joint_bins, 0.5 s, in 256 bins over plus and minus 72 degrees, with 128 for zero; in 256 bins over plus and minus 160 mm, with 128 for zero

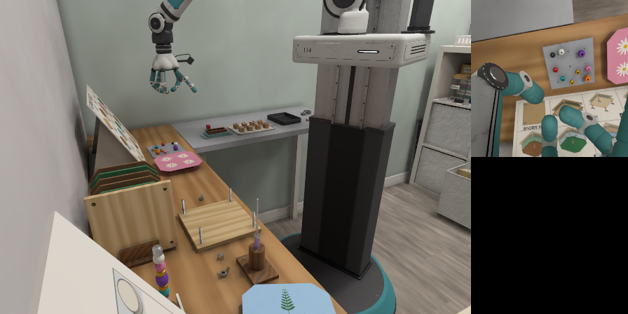R joints 65 52 80 0 48 -69, 330 -571 224, 0 0 -100, 100 7 0, 23, tips 0 -22 133, 112 -36 129, 11 15 133, -11 15 133, -112 -36 129. Torso joints 864. Camera 1028 454 444, -67 -64 -38, -68 73 -2

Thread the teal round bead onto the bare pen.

125 138 120 128 126 161 32 128 130 128 128 128 128 128 128 128 128 128 127 128 128 128 128
